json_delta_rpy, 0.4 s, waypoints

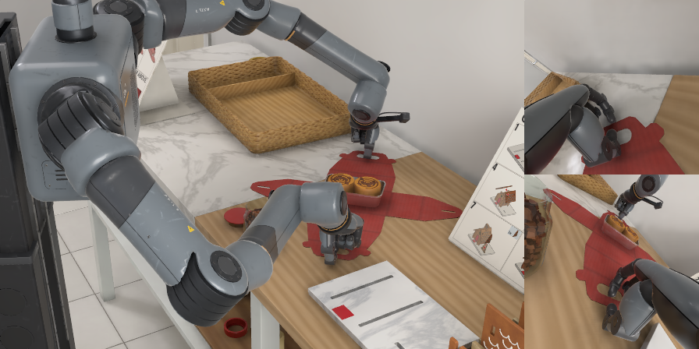R 504 6 -1, 1 4 -100, 52 85 4, 3, tips 17 31 107, 25 58 109, 6 44 67, -13 40 59. L 640 441 0, 2 5 -100, -11 -99 -5, 3, tips 17 -30 108, 25 -57 110, 6 -44 66, -13 -41 58. Base. Camera 294 -1276 902, 4 87 -48, 100 -5 -1

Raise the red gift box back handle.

{"right": {"position": {"x": 0.6, "y": 1.1, "z": 9.1}, "rotation": {"roll": -1.2, "pitch": 0.1, "yaw": 0.0}, "grip": 0.00, "thumb": {"thumb_x": 2.1, "thumb_y": 16.0, "thumb_z": -7.2}, "index": {"index_x": -1.0, "index_y": -13.7, "index_z": -8.3}, "middle": {"middle_x": 0.0, "middle_y": 0.0, "middle_z": -3.0}, "ring": {"ring_x": 0.0, "ring_y": 1.0, "ring_z": -2.0}}, "left": {"position": {"x": -0.2, "y": -0.9, "z": 9.1}, "rotation": {"roll": 1.3, "pitch": -0.5, "yaw": 0.3}, "grip": 0.00, "thumb": {"thumb_x": 3.1, "thumb_y": -15.0, "thumb_z": -7.5}, "index": {"index_x": -0.9, "index_y": 15.5, "index_z": -9.6}, "middle": {"middle_x": 0.0, "middle_y": -1.0, "middle_z": -1.9}, "ring": {"ring_x": 0.0, "ring_y": -0.8, "ring_z": -0.7}}}
